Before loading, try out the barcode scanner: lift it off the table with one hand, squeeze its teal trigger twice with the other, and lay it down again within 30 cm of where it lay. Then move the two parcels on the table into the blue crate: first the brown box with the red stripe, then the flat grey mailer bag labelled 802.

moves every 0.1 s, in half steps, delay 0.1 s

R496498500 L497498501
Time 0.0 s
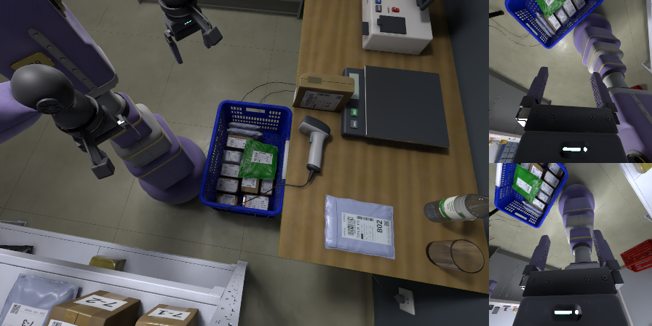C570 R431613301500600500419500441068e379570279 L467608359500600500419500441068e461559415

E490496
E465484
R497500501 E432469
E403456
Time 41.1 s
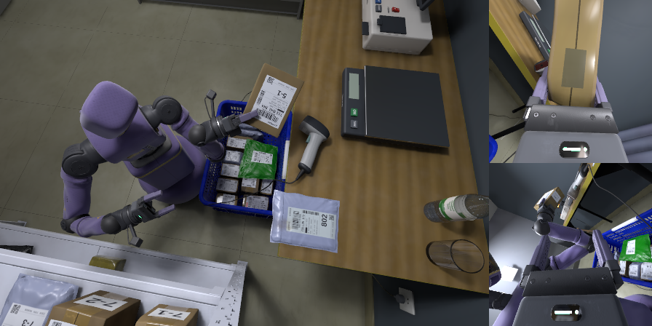C570 R436677283592489537527587458068e343707270 L506650350589477539506420440057e465714344

L503548602520460485500e462558617
L503554596518462490500
L502562592515466493500
L502572585514470498500
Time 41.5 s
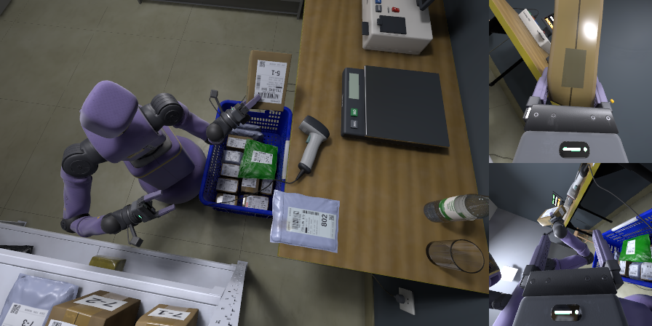C570 R436677284592489537527587458068e343707270 L507662372573464558517427433056e454726368

L501578577511472501500
L503584570508474504500e435512548
L504590564507478508500e442506542
L502594560506482511500
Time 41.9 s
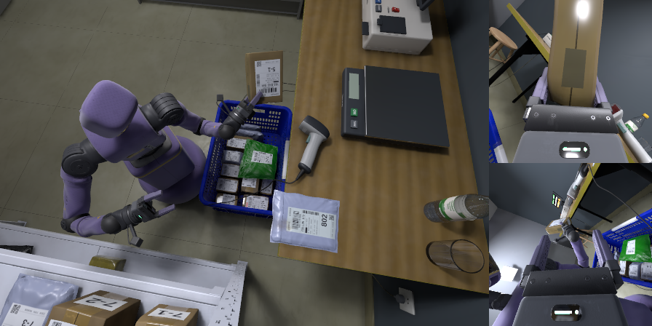C570 R436677284592489537527587458068e343707270 L508681387561461569532433433056e439729380

L502598552504486513500
L500602546503490516500
L500604540500494521500
L500606534499498523500
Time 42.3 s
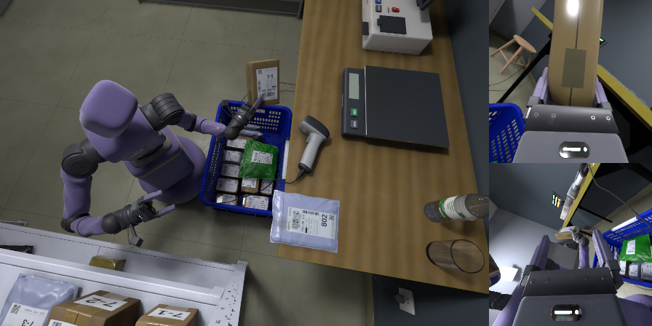C570 R436677284592489537527587458068e343707270 L509704397560468573546439435056e429729383

L500608525500500527500
L499608517499504530500e484498509
L499610509498508532500
L497610505499512536500
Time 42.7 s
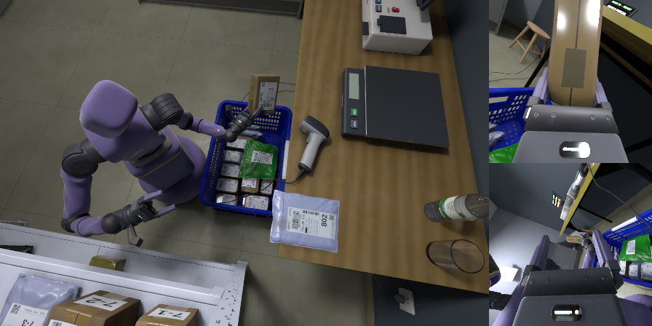C570 R436677284592490537527587458068e343707270 L510726401567481572555449434056e425729385

L496610495500518540500
L496610487501522542500
L493610479499526544500
L491608471501532548500
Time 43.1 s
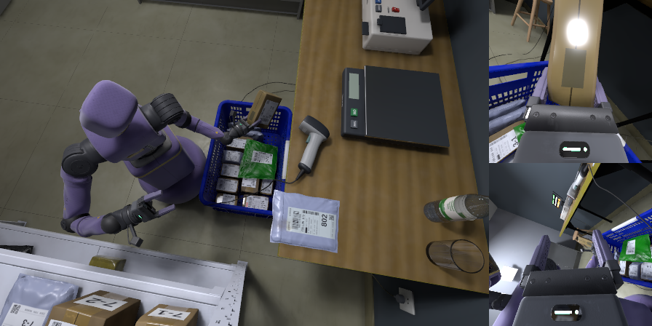C570 R436677284592490537527587458068e343707270 L509755399581509558558470424056e421728387

L490602461502536547500
L488594456502540547500
L484586450502544547500
L483578447504546545500e524490524
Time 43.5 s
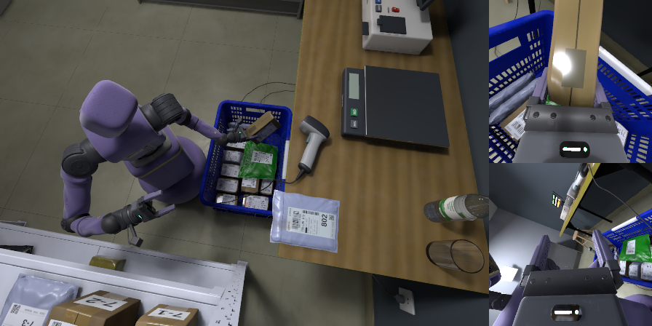C570 R436677284592489537527587458068e343707270 L506778389585541532539490408056e422726391

L484570442503548541500
L482564443502548539500
L484558450501542531500
L488552462501532523500
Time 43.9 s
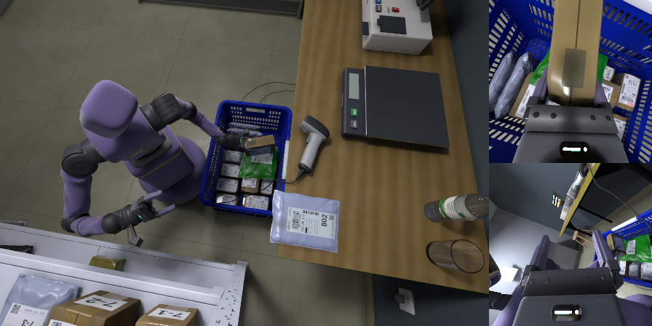C570 R436677284592489537527587458068e343707270 L502794377575566503505499400056e431724395

L493550477500518513500
L499546490501508502500
L499534496
L496522499500500500500
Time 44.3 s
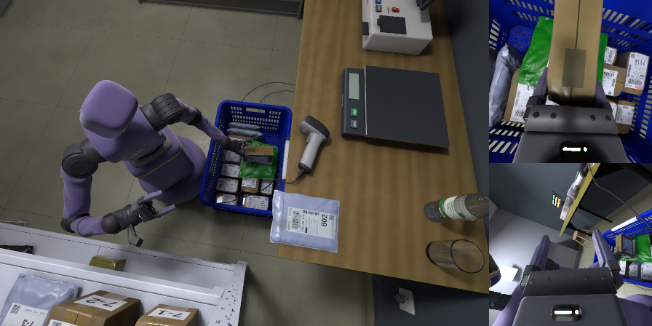C570 R436677284592490537527587458068e343707270 L502804374571570497496499400056e434727389

L496510499
hold
L500496500
hold
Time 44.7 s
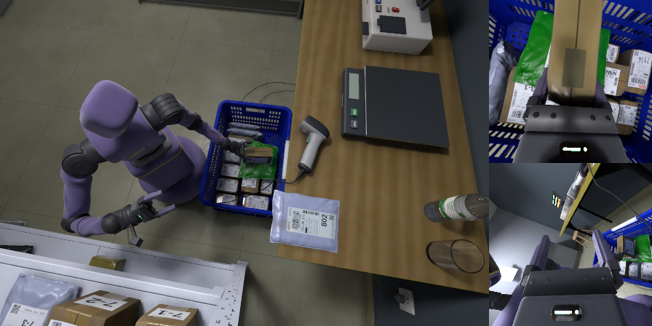C570 R436677284592489537527587458068e343707270 L501806374571571497496499400056e434729384

hold
hold
hold
L500494500
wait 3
L500498500
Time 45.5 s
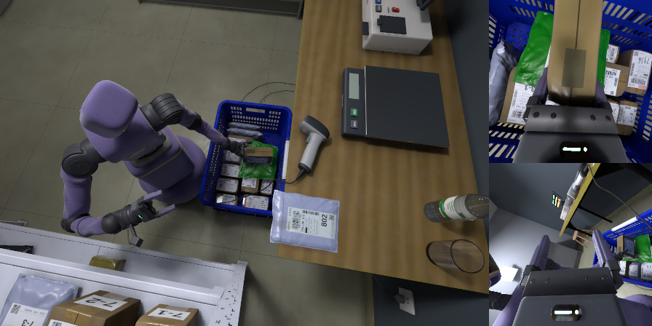C570 R436677284592489537527587458068e343707270 L501806374571571497496499400056e434729384

L500504500
L500506500
L497506499
L497506499e508502487
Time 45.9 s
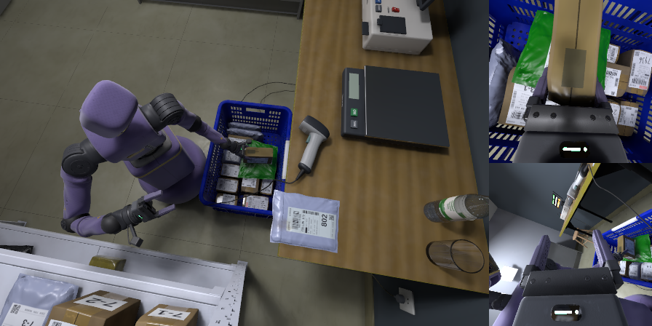C570 R436677284592489537527587458068e343707270 L502808373571571497496499400056e434730380

L497506499e513500489
L498506501500500500500e516500491
L498506501e517500495
Le514500498
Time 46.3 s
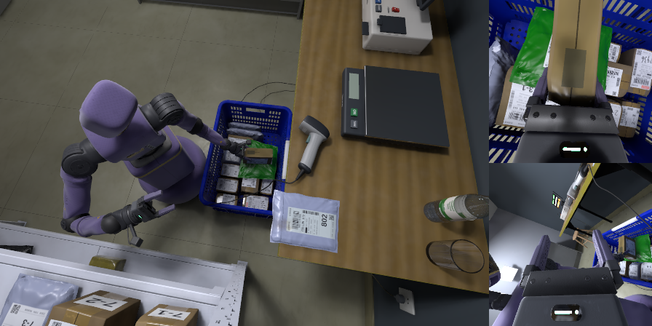C570 R436677284592489537527587458068e343707270 L501809373571570497496500400056e437730379

hold
L501502502
hold
L498498501499500498500
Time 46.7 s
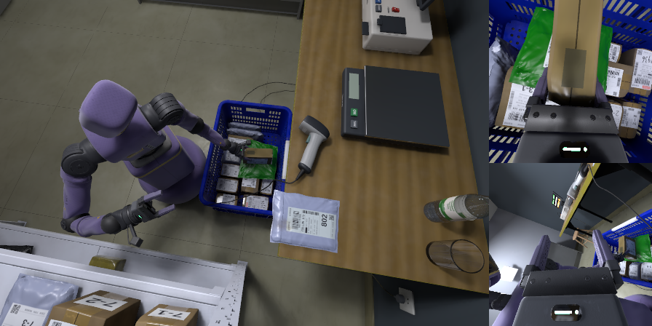C570 R436677283592489537527587459068e343707270 L501810373571570497496500400056e438729379

L498498501500500500500
L500498500
hold
hold
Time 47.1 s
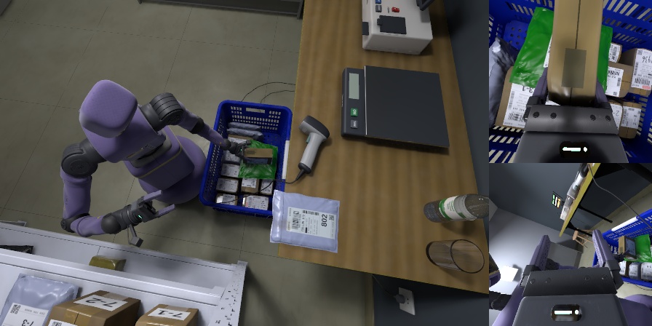C570 R436677283592489537527587459068e343707270 L501810373571570497496500400056e437730379

hold
L500498500498500501511
L500498500499500503500
hold
L500500500
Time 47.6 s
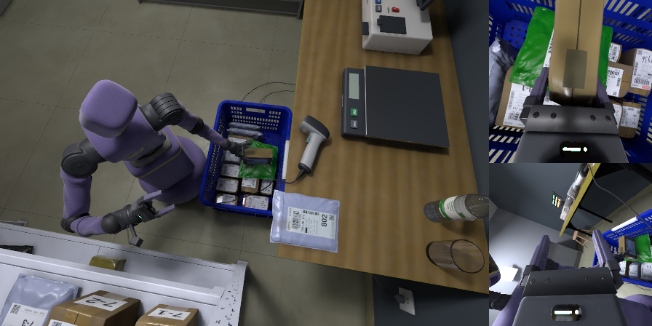C570 R436677283592489537527587458068e343707270 L501810373571571497496499400067e437730379

hold
hold
hold
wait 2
L498500501
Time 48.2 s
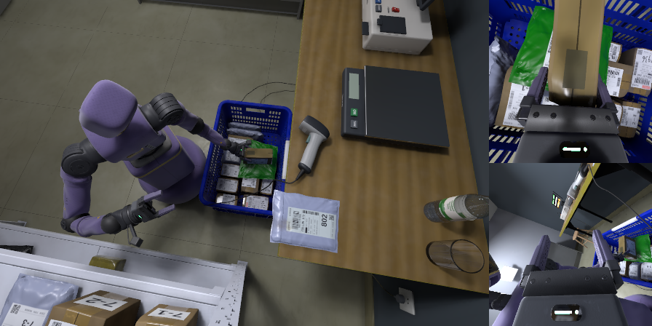C570 R436677283592489537527587458068e343707270 L502810373571571497496499400067e437730379

hold
hold
L499496503
L496488501e485502505
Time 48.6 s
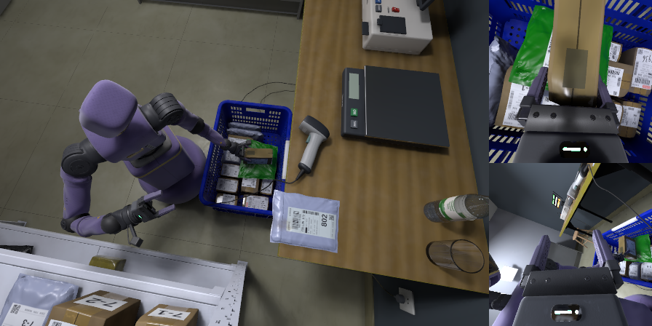C570 R436677283592489537527587458068e343707270 L501810373571571497496499400067e437730379

L492476502e471498520
L486458502501500497500e466486551
L479444500500500500500e471474572
L476438491496500501500e480468569
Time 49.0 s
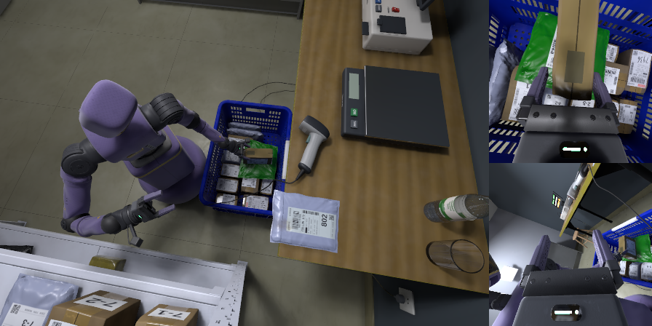C570 R436677284592489537527587459068e343707270 L499801374571571497496500400067e430726390

L484432482494500500500
L499426465489498499500
L511420448485496499500
L515416441479496500500
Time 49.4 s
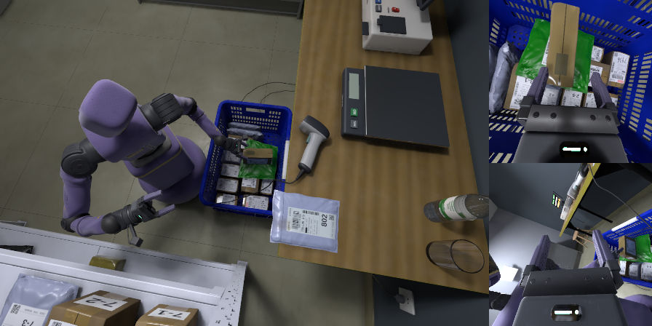C570 R436677284592489537527587459068e343707270 L498785366571570493498492400067e430720400

L514412437477496501500
L510410434475494500500
L507410435472492498495e516498499
L503408436472492496500e517504493
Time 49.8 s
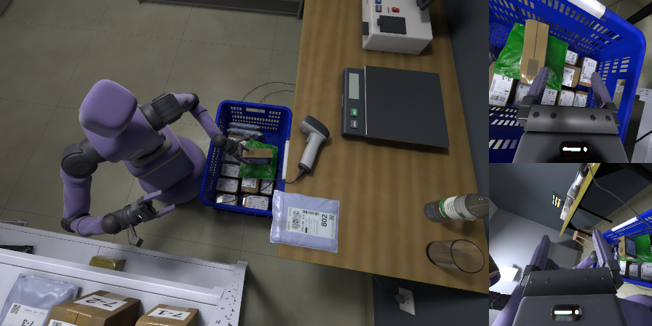C570 R436677283592489537527587459068e343707270 L499766351570569483502473404067e433718403

L501406437472490496493e512512484
L499406437470488497500e510520474
L495408437469488495500e511526463
L494408435468488493500
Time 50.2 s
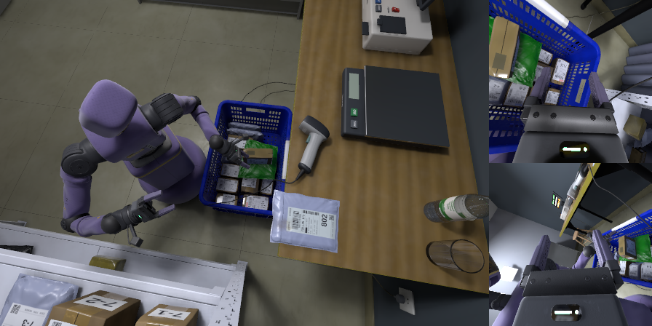C570 R436677283592489537527587458068e343707270 L498746337573563474509453412060e435721398

L494406435467486494496
L496406434467484494500
L498410434466486492500e527528414
L500410433466486492500e529522407
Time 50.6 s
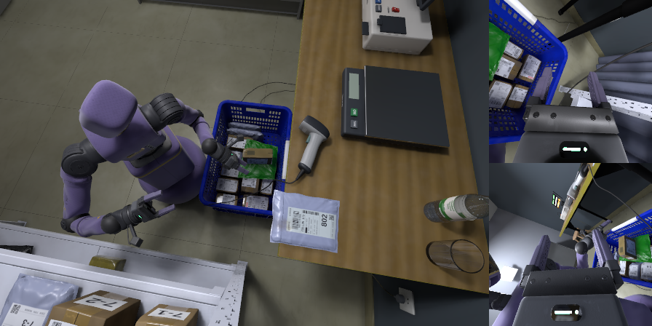C570 R436677283592489537527587458068e343707270 L497726322579552467515432428056e438729382

L501412430464484493496e526516395
L504414427463484491500
L508416426465484490500
L512418425465486488500
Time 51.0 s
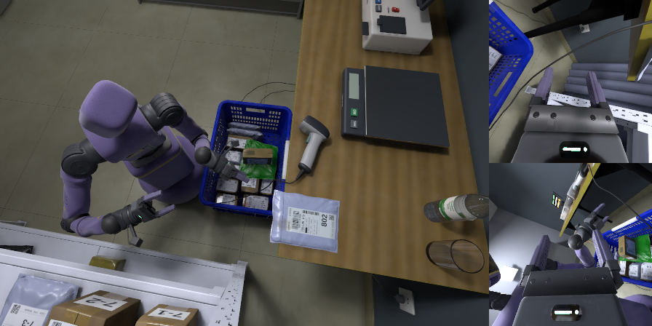C570 R436677283592489537527587459068e343707270 L498707306586538465518415451052e443730358

L516422424465486488500
L520426424465484488500e516468413
L526428423465486488500
L529434426465486488500
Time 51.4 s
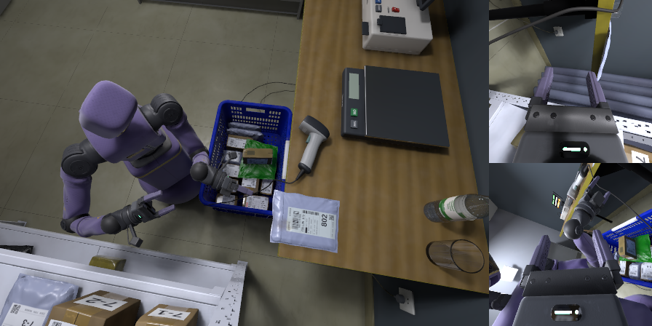C570 R436677283592489537527587459068e343707270 L503691288592522468515404477052e446723337

L530442430469488489500
L525458446476492491500
L517474467483494493500
L510488484
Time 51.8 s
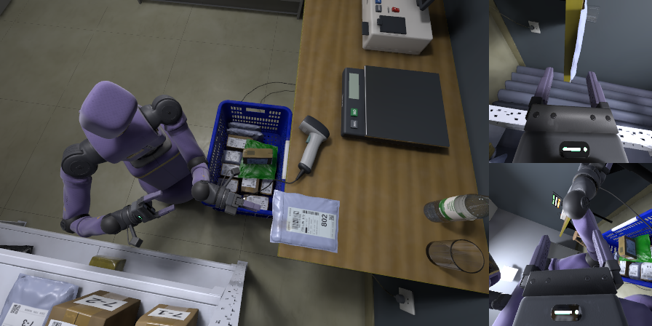C570 R436677283592489537527587459068e342707270 L508681276596510473509400497052e447715326

hold
hold
hold
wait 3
L502500506
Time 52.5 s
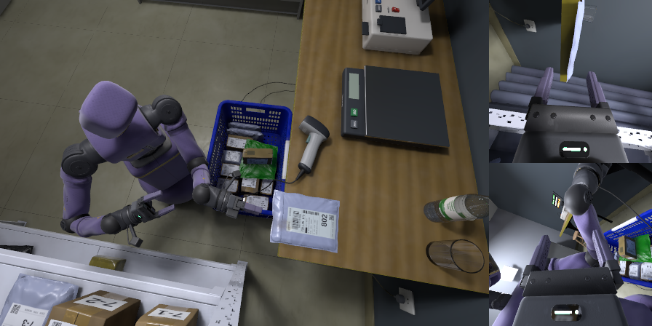C570 R436677283592489537527587459068e342707270 L508681275596509472509400497052e447714326

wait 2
L499498503
hold
L504498501
L514500498
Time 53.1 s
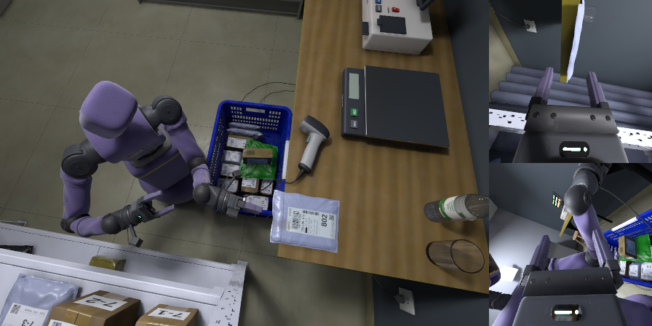C570 R436677283592489537527587459068e343707270 L509681275596509472509400497052e448714326

L527502493
L543502489
L549502489e531478499
L543502490
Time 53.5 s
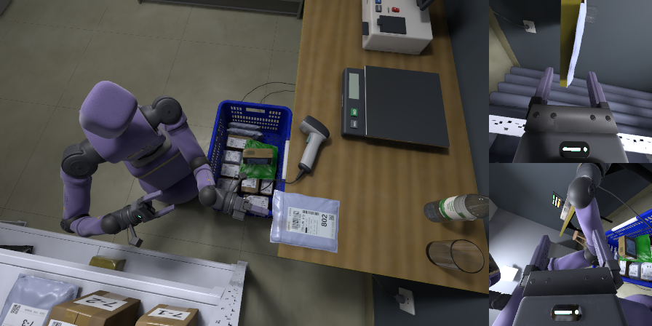C570 R436677283592489537527587459068e342707270 L516681273596509473509400497052e452711325

L534500494
L520500496
L510498499
hold
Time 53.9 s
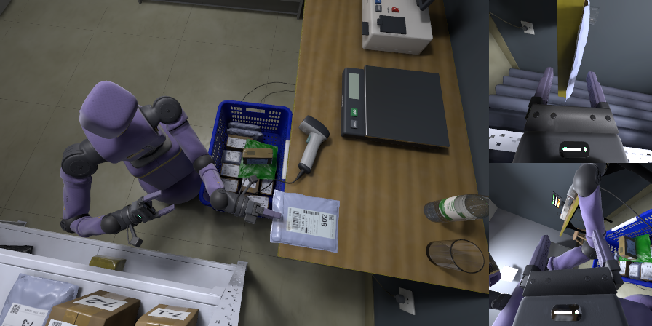C570 R436677283592489537527587459068e342707270 L523682271596509473509400497052e455708325

hold
L499498504497500499495
hold
L499500503500500500500
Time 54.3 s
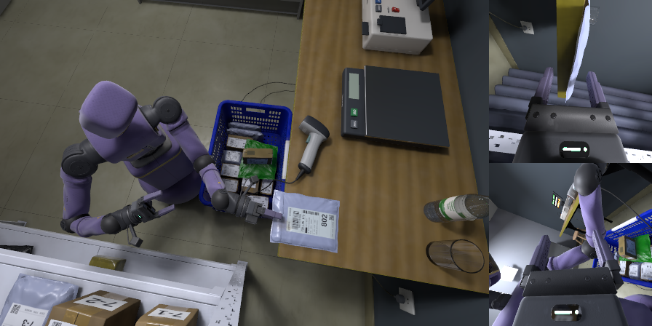C570 R436677283592489537527587459068e342707270 L523682271596508472508400498051e455709325

L499500503500500500495
L499498503500500500500
L499498503500500500495
L499498503
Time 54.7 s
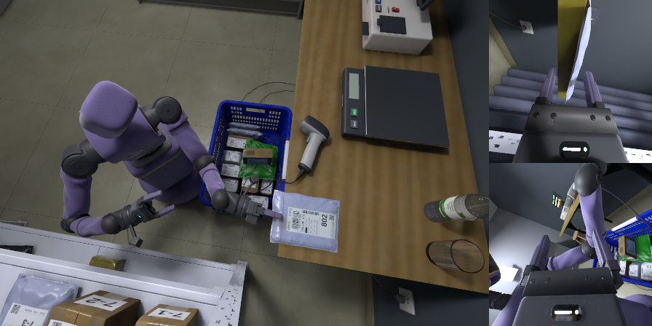C570 R436677283592489537527587459068e342707270 L523682271596509472508400498038e455709325

L499498503500500500495
hold
L499498503500500500495
hold
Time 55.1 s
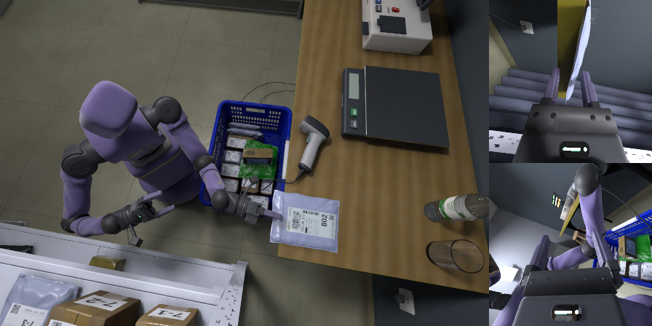C570 R436677283592489537527587459068e342707270 L523682271596509472508400498028e455709325

L499498503500500500495
hold
L501498504500500500495
hold
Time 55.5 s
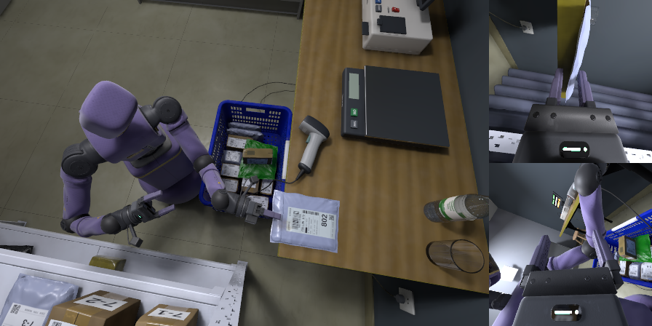C570 R436677283592489537527587459068e342707270 L523682271596509472508400498018e455708325

L499498503500500500495
hold
L499498503500500500496
hold
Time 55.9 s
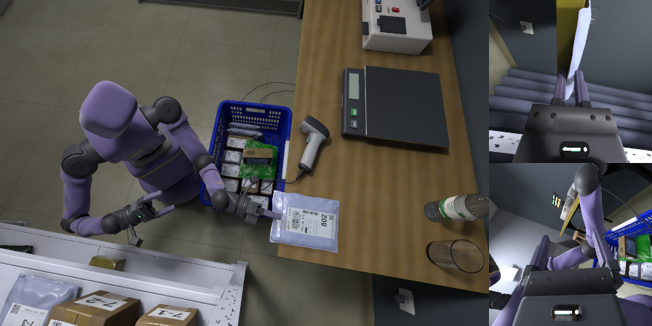C570 R436677283592489537527587459068e342707270 L523682271596509472508400498009e455708325

L499500503500500500497
hold
L499500503500500500497
hold
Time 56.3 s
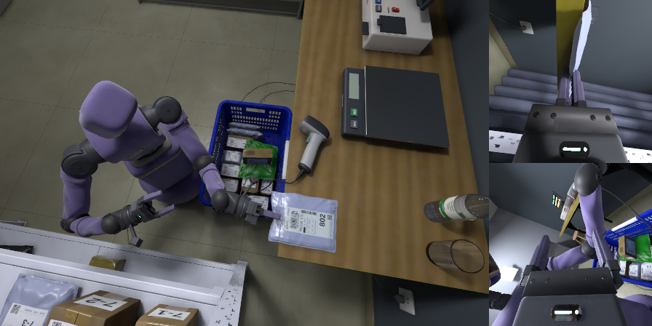C570 R436677283592489537527587459068e342707270 L523682271596508472508400498002e455709325

hold
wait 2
L501498504498500501505
hold
hold
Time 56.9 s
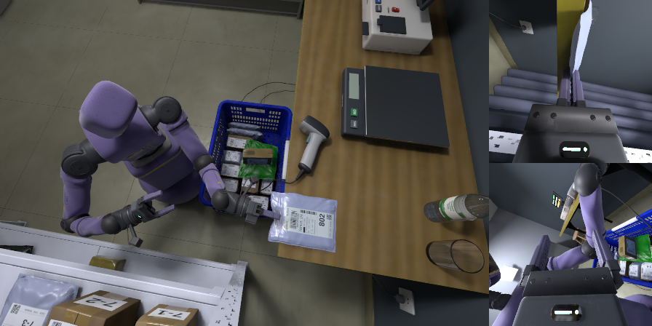C570 R436677283592489537527587459068e343707270 L523682271596508472508400498002e455709325

hold
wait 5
L499490503
L497476503
L497458503
